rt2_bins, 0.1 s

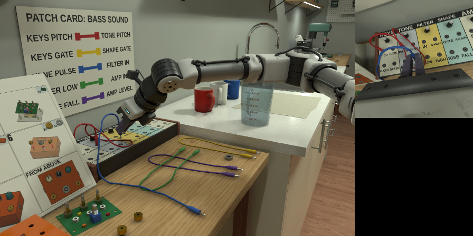R 876 -35 67, 69 -1 -72, -1 -100 1, 9. Base. Camera 339 546 342, 50 -81 -30, -85 -52 0

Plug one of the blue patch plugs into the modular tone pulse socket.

0 128 128 127 128 127 128 255 128 128 128
